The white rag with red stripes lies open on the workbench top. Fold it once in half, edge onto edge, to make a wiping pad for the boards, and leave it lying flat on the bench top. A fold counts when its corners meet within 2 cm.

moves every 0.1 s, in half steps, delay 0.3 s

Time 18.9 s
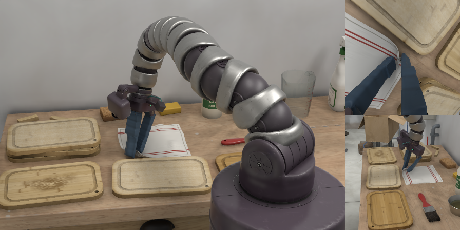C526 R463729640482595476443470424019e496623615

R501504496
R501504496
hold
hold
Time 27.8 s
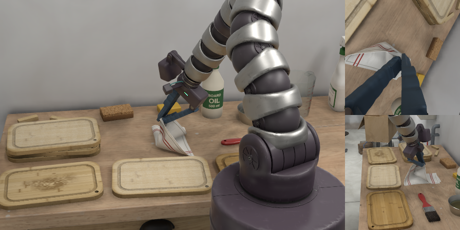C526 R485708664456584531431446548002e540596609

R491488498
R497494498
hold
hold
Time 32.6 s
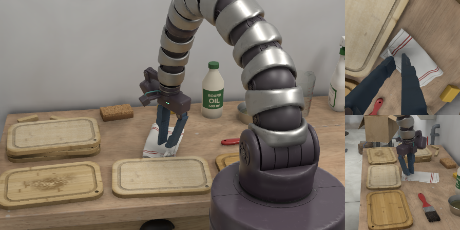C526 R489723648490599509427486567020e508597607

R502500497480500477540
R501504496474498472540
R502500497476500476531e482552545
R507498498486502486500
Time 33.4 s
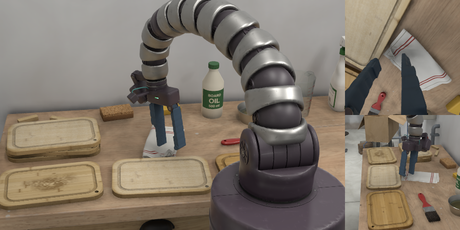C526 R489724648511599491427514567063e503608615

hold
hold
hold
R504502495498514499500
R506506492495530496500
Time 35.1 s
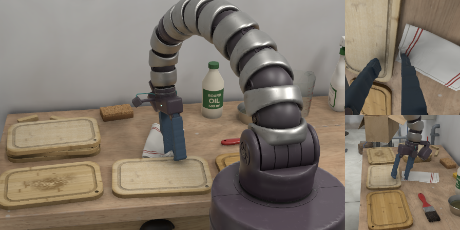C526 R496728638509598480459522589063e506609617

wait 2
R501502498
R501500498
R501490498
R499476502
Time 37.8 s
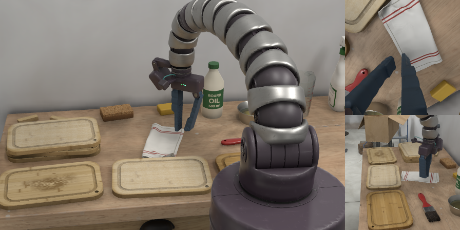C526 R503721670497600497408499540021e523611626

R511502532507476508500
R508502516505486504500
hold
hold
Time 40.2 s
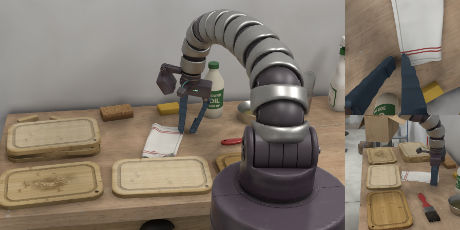C526 R505729680489599502402489516021e530621630

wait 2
R498500499
R498500506
R496500515
R495500519
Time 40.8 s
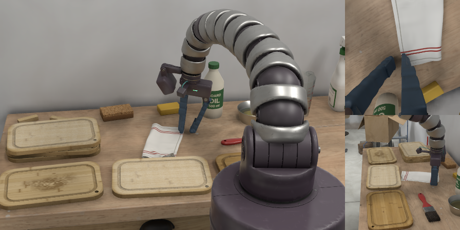C526 R505729680489599502402489516021e530621630

R498502516
R498500512
R501498506
R501490498
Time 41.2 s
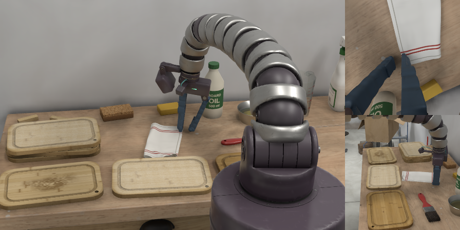C526 R504729684489599502402489516021e530625632

R504476495
R515462491
R524456489
R517470491
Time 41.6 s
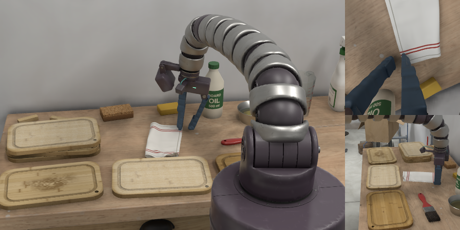C526 R504727685489599502402489516021e530624632

hold
R498496499
hold
hold
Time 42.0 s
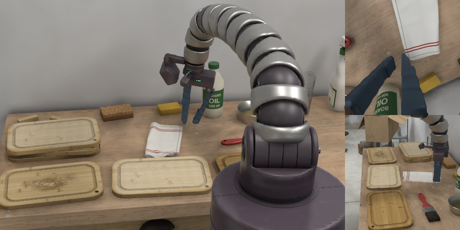C526 R508722683489599502402489516021e532617631

hold
R491496467501492496540
R481496434500484490500
R476496414500480487500
R476502409498476486500
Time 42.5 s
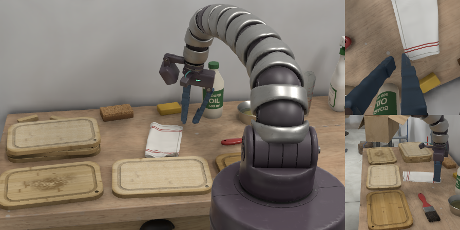C526 R508722682490599502402489515021e530615629

R476510404498476486500
R479512411498478486500
R487520420497480488500
R492518440497484490500
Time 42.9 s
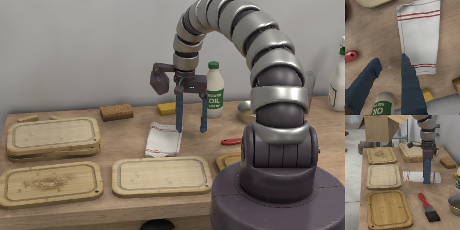C526 R502723664499600502400499499061e517606618

R499514453
R502508463498498499500
R502502468
R500498472
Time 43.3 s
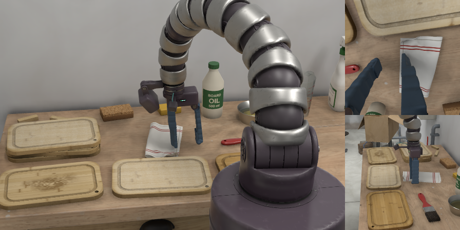C526 R499727649507600502401507486061e508605610

R502498478
R504498488
R501500496
R500502497
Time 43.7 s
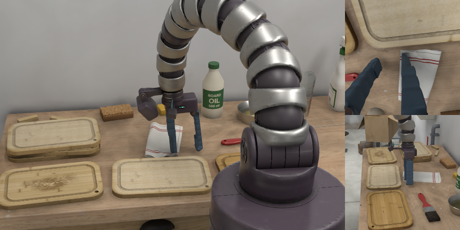C526 R500729642507600501401507486061e505603606

R500502500
hold
hold
R501500498
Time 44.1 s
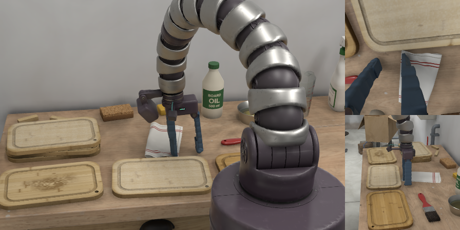C526 R500729641507600501401507486061e505604606

hold
R501498498
R500486500
R500476500
R501478498
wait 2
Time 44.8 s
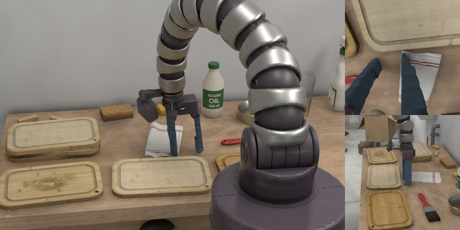C526 R500727642507600501401507486061e505602606

R501498498
R502492497
R508468496
R517444491499498502500
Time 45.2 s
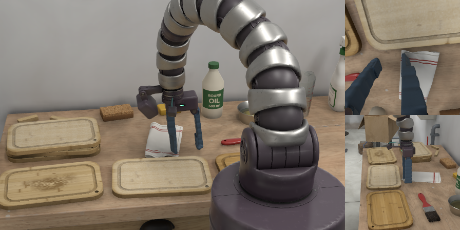C526 R500726642507600501401507486061e505601606

R532430482
R546430475499500504500
R557440467
R566448466498500503500
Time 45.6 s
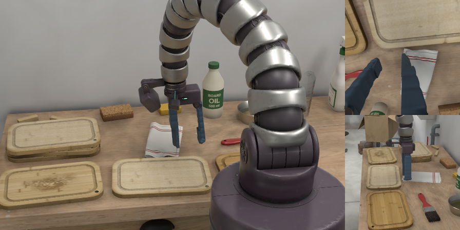C526 R503716640505600501401505485061e508592602

R570460461
R571466459497500500500
R559476465497500500500
R544482474497500500500
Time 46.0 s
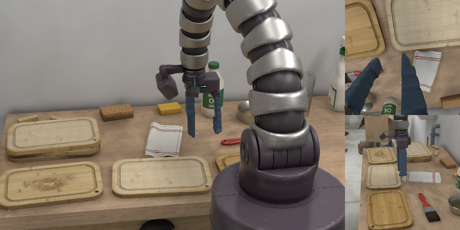C526 R516705633501600501401501485061e519579597

R524490486
R509496495
hold
hold
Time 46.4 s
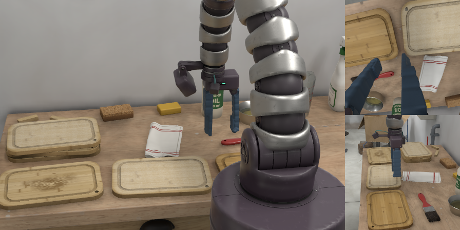C526 R526702627500600500401500485061e527574594

hold
hold
hold
hold
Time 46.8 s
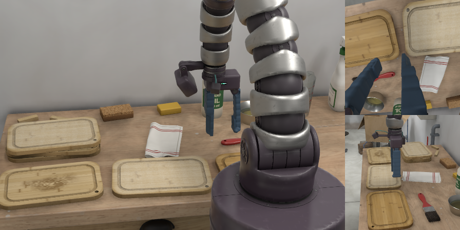C526 R526702627501600500401501485061e527574595

hold
hold
hold
hold
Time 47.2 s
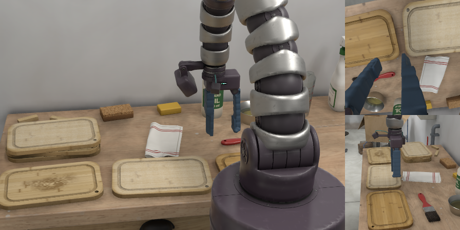C526 R526702627501600500401501485061e527574595

hold
hold
hold
hold
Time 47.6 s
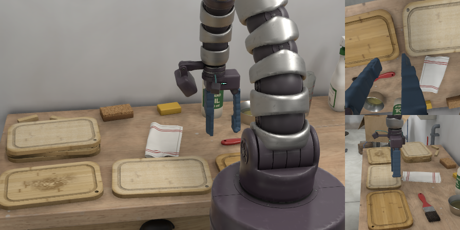C526 R526702627501600500401501485061e527574595

done
